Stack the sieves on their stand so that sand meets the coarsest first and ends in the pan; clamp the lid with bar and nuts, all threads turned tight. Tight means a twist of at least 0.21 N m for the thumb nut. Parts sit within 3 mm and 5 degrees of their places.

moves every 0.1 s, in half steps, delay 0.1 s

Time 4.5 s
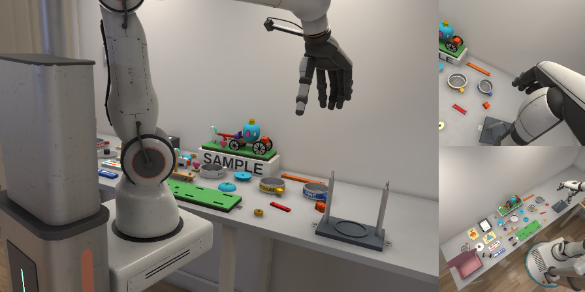C516 R563544501499600500563500578136t521485675i530648677m506649678r482650673l460647646e445479448

hold
B499505500
B496516500
R496498501 B492531501
B489544501
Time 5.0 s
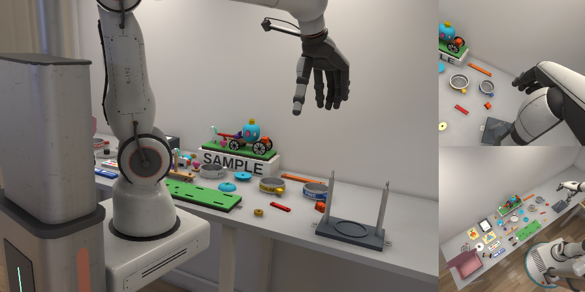C516 R557544504499600500563501578136t521485675i530648677m506649678r482650673l460647646e439479451

B487553501
B487554501
B488549501
B490541501
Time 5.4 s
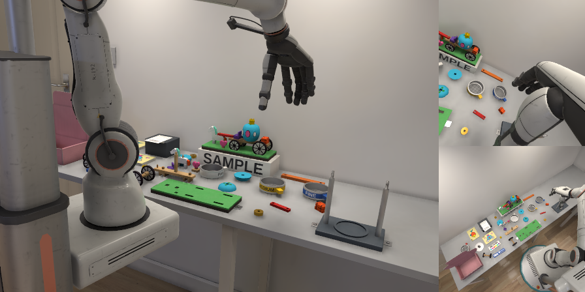C516 R535543515500600500563500578136t521485675i530648677m506649678r482650673l460647646e418479461

B493528501
B497513500
hold
hold
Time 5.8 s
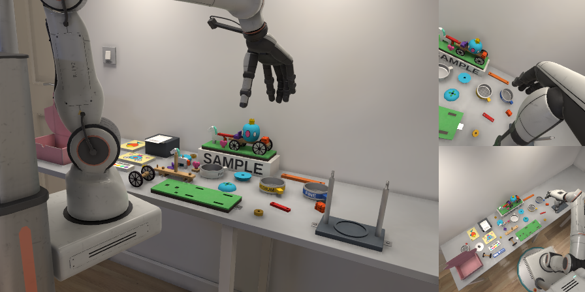C516 R528544518500600500563500578136t521484675i530648677m506649678r482650673l460647646e411479465

hold
hold
hold
hold
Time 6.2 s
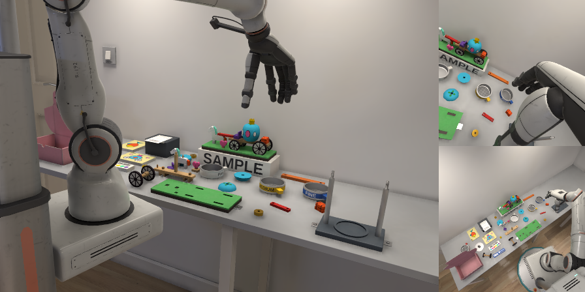C516 R529544518499600500563500578136t521484675i530648677m506649678r482650673l460647646e411479465

hold
R494508510500504500500t500505501i500495501m500495500r500495500l500497502
R489518523500508498500t500510501i500490501m500489500r500490500l500492504
R480534542498514499500t500508501i500488501m500488500r500488500l500492504
R476546558498520499500t500506500i500496500m500495500r500495500l500493503
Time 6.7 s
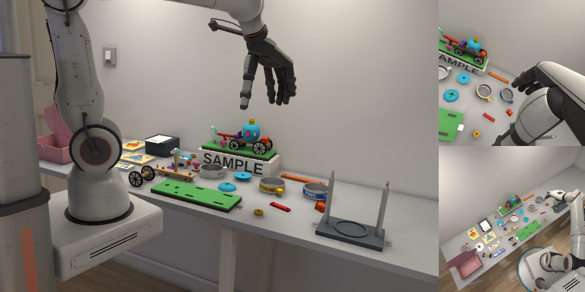C516 R527546521500600499566501575128t521492677i530640678m506642678r482642673l460642649e410479463

R470556568497524497500i500499500r500495500
R469556572497526497500t500509501i500497500m500498500
R468554570497524497500t500503500i500497500m500497500
R468554570497522497500t500510501i500496500
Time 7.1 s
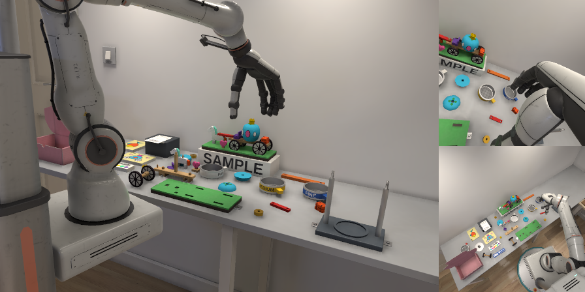C516 R521558536500600496579503561116t522499677i530635678m506637678r482636673l460637651e411479459

R470554568497522497500t500498500i500501500
R470556569498524499500m500499500
R467560572498526499500
R466560577498526499500
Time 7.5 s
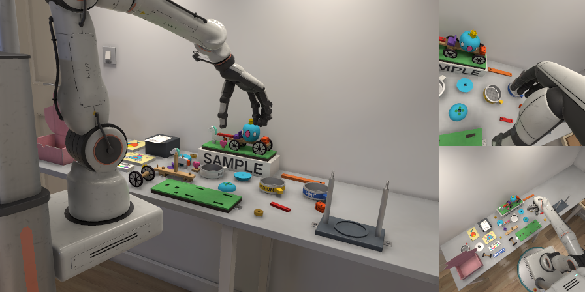C516 R514571550501600492589503546115t521499677i530635678m506635678r482636673l460637651e420478463

R468560576500526498500
R468562576498528499500
R466562579498528499500
R466562577498526499500
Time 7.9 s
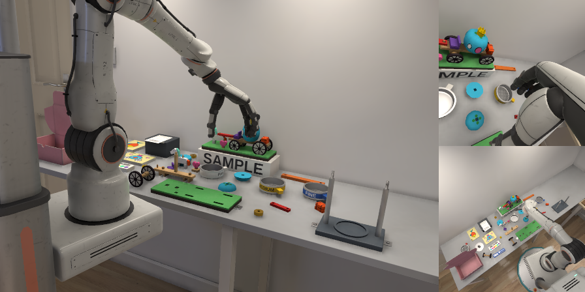C516 R507584567501599488596503526116t521498677i530635678m506635678r482636673l460637651e430479480

R465564575498526499500
R467562574498526499500
R467562574498526499500
R469564572496526499500
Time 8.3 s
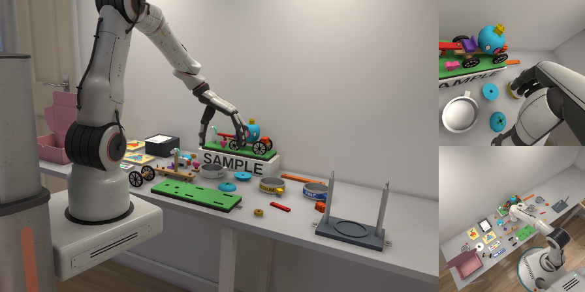C516 R500598584500599485600501506116t521498677i530635678m506635678r482636673l460637651e436486502

R473566563498522499500
R480568544500514500500
R488564526500508500500
R494550510500504500500
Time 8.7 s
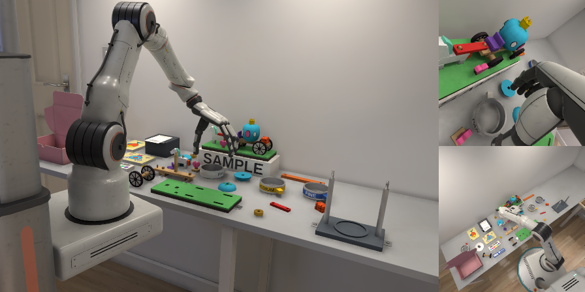C516 R494613596499598482600500491116t521498677i530635678m506635678r482636673l460637651e438497520

R498530500
R501510498
R501500498502500501500
hold
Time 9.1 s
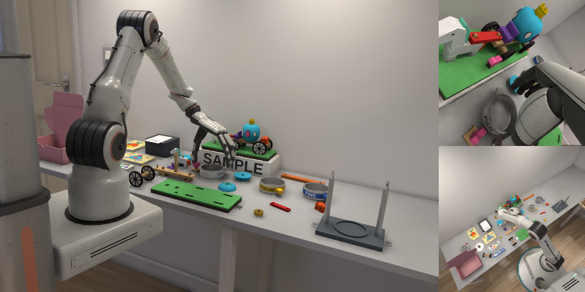C516 R494619597498598482599500490116t521498677i530635678m506635678r482636673l460637651e438498522

hold
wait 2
R501496496
hold
hold
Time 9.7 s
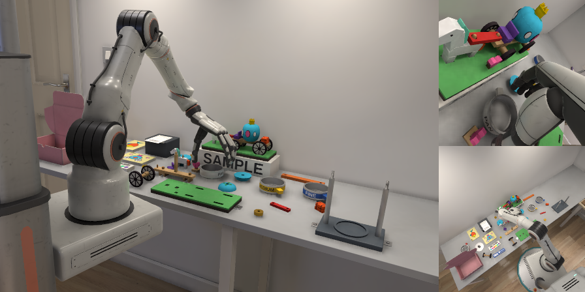C516 R494619597498598483599500489116t521498677i530635678m506635678r482636673l460637651e438498521

hold
R502506493t500502500i500497500m500496500r500496500l501484504
R504516491t500508500i500491500m500490500r500490500l501483504
R504526491t500510500i500489500m500488500r500488500
R500532494t500509500i500490500m500488500r500488500
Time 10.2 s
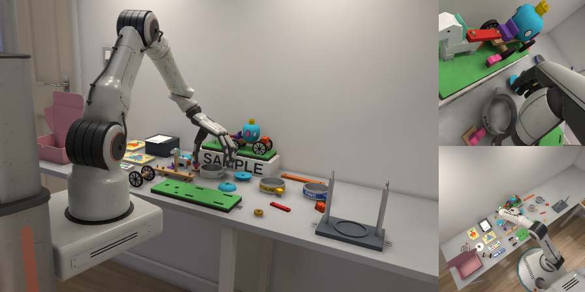C516 R494621596498598483599500489105t522503677i530629678m506629678r482629673l461622655e439499522

R501530496t500509500i500489500m500490500r500495500
R500520498t500509500i500496500m500495500r500495500
R500510498t500497500i500496500m500496500r500496500
Rt500501500i500499500m500499500r500494500l500498500
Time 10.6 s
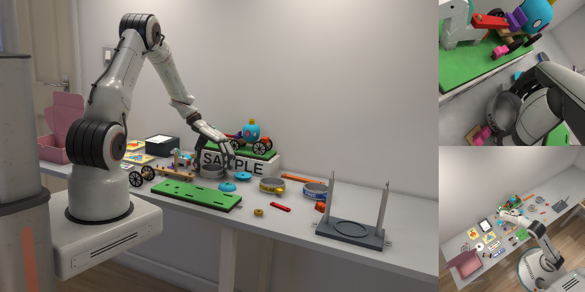C516 R494627595498598483599500489088t521511677i530621678m506619678r482620673l461620655e440500524

Rt500508500i500495500m500497500
Rt501519499i500493499m500497499r500498500
Rt501519499i500492499m500496499
Rt501519499i500489499m500493499r500498500l500498500
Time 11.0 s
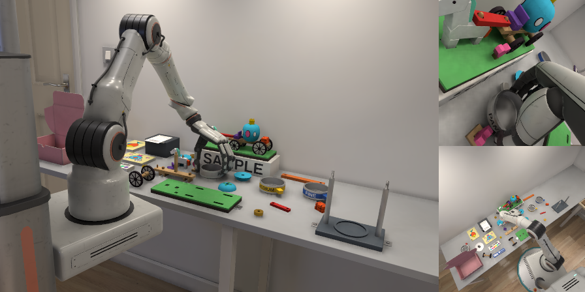C516 R494628595498598483599500489086t521512677i530620678m506618678r482615673l461618655e440501524

Rt501518499i500487500m500491499r500497500l500497500
Rr500497500
R501494498
R501482498
R503464495
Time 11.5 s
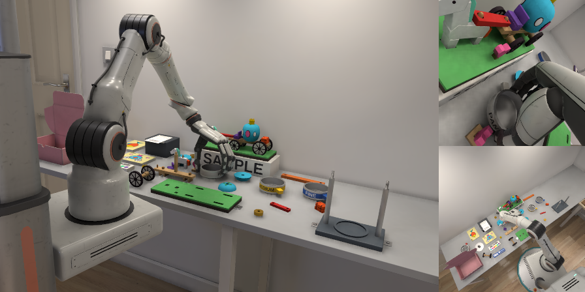C516 R494627595498598483599500489086t522512677i530619678m506618678r482612673l461615655e440500524

R508442490500498500500
R515428480500494500500
R530426465500490500500
R545434449500486500500
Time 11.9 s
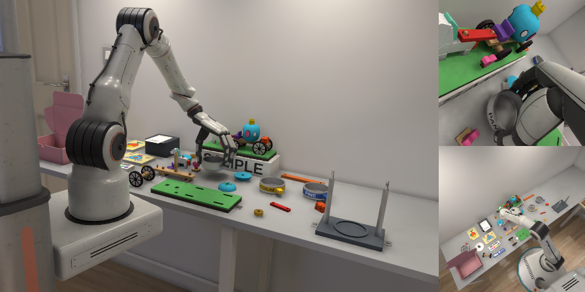C516 R497615592499598483600500493086t522512677i530619678m506617678r482612673l461615655e439493515

R558446438500484500500
R566456427500480498500
R571462422500478498500
R571464422500478498500
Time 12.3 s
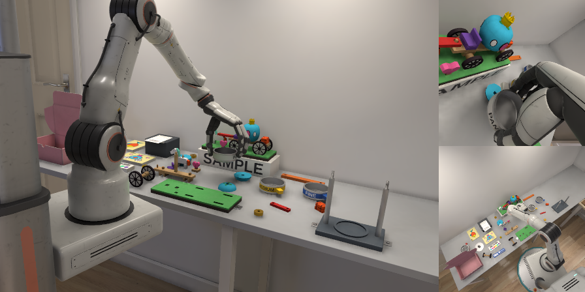C516 R510604579501599483600500507086t522512677i530619678m506617678r482612673l461615655e439485499

R573464422500480498500
R573464422500480498500
R571462422500478498500
R570462420500478498500
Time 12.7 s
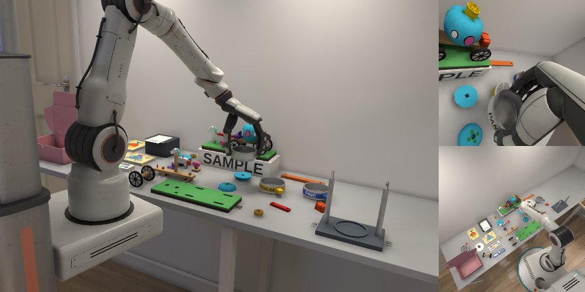C516 R526597563504599483597500523086t522512677i530619678m506617678r482612673l461615655e438481486

R572462420500480498500t500519499
R572464420500480498500
R573464422500478498500
R573462424500478498500
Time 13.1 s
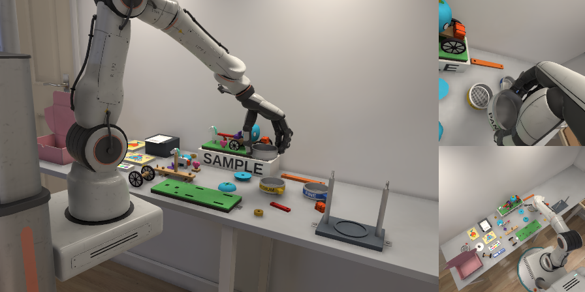C516 R542589546506599485592500539086t522512677i530619678m506617678r482612673l461615655e437480478

R568464427498480499500
R563468430497482497500
R559470433500482498500
R559468433500482498500
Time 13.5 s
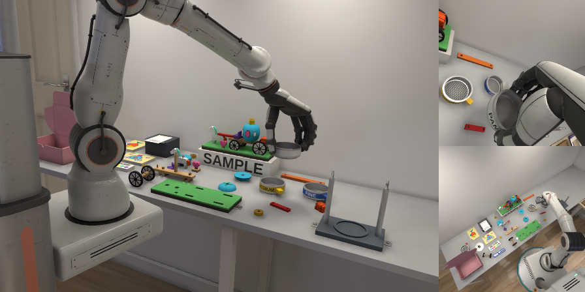C516 R557582531509598485585500553086t522512677i530619678m506617678r482612673l461615655e440480475

R561468433500482498500
R564468428498480499500
R570466425498478499500
R573464422500478498500
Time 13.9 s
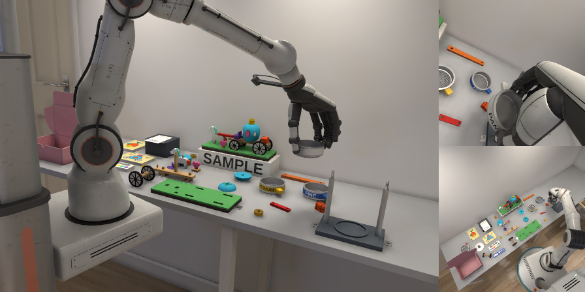C516 R571576516511598487576500565086t522512677i530619678m506617678r482612673l461615655e447482473

R573464422500478498500
R571466422500478498500
R566474427500480498500
R556492436498484500500
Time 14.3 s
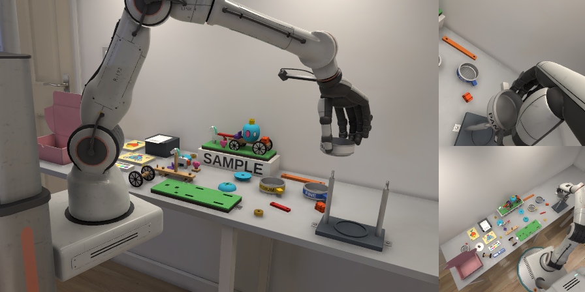C516 R587569500514598489564499577086t522512677i530619678m506617678r482612673l461615655e461486469

R545516449498488500500
R532544465500490498500
R519568479500494498500
R508590492
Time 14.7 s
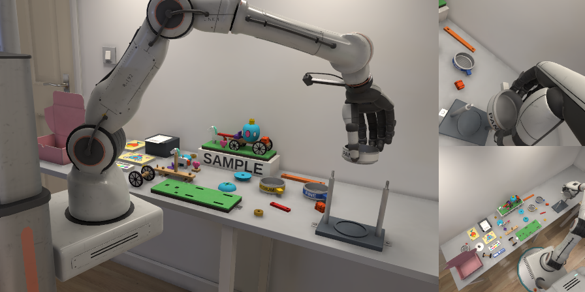C516 R597575490515598491556499583086t522512677i530619678m506617678r482612673l461615655e471492467

R500602498
R496608501
R498608500
R498602500
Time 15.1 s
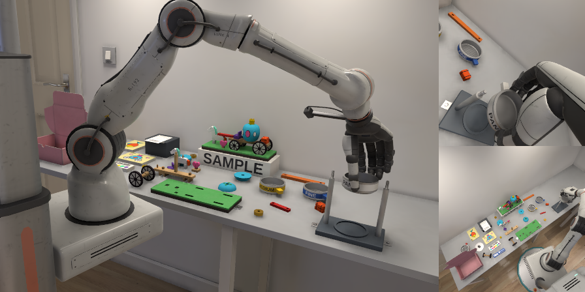C516 R598597489515598490556500583086t522512677i530619678m506617678r482612673l461615655e478496466

R496592501
R496566501
R496538501
R496514501
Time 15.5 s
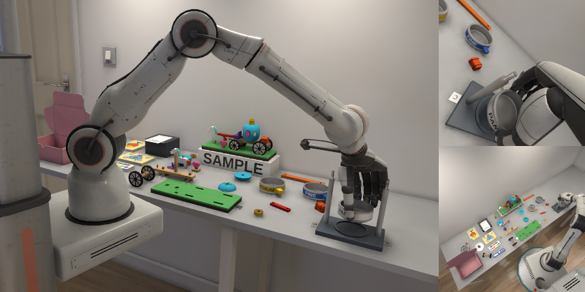C516 R598615489515598490556500583086t522512677i530619678m506617678r482612673l461615655e483501466

hold
hold
hold
hold
R498496500500498500500
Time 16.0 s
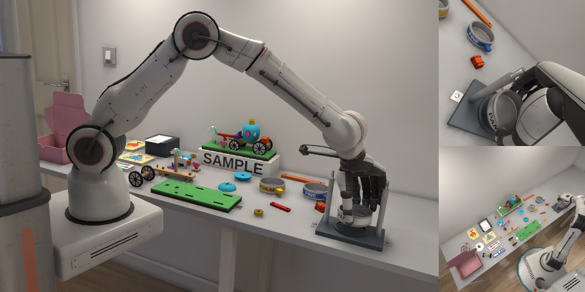C516 R598616489515598490556500583086t522512677i530619678m506617678r482612673l461615655e483501466

R496496501
hold
hold
R496496501
hold
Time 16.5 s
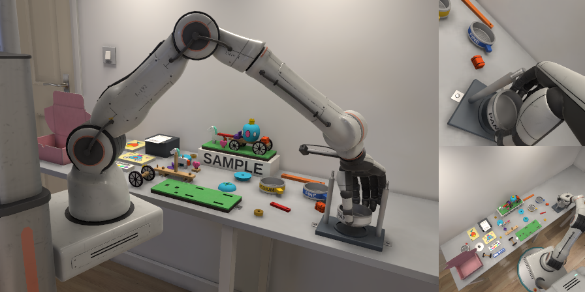C516 R597616489515598490556500583086t522512677i530619678m506617678r482612673l461615655e483501466

R498498500
R498502500503500503500
R497506503503500505500i498488499m501493499
R496508501
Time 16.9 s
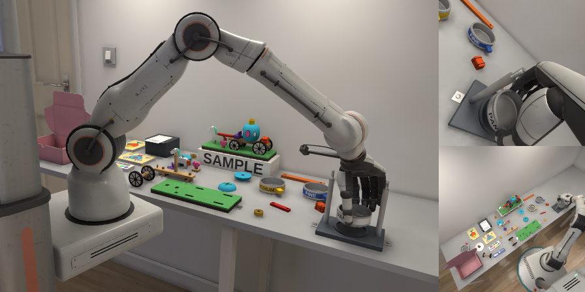C516 R597617490513599492556500583086t522512677i530619678m506617678r482612673l461615655e484502466

R496506501
R498506500
R498508500
R498508500
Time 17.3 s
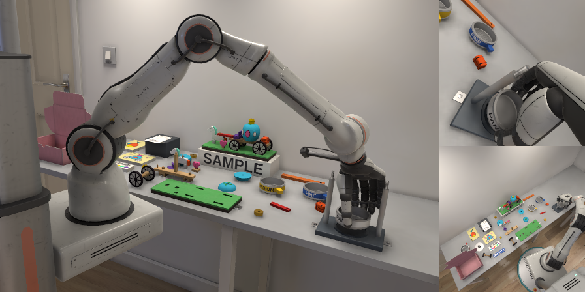C516 R597619490512599492556500583086t522512677i529619678m506618678r482612673l461615655e485503466

R498506500
R498506500
R496506499
R496506499
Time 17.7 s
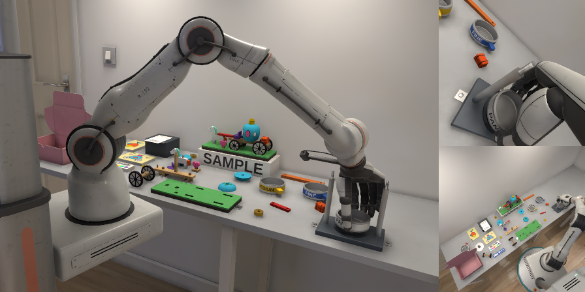C516 R597622490512599492556500583086t522512677i529619678m506618678r482612673l461615655e486503466

R498506500
R498508500
R498506500
hold
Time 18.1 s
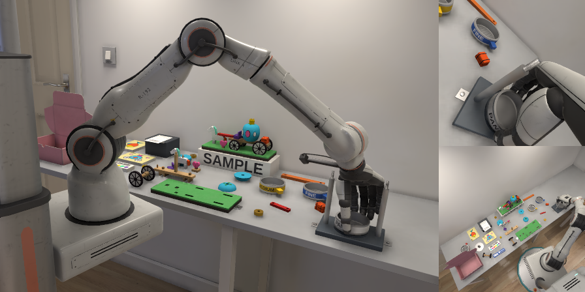C516 R597624490513599492556500583085t521512677i529619678m506617678r482612673l461615655e486504466

R496500501
hold
hold
R496496501t501515499i500491499m500494499
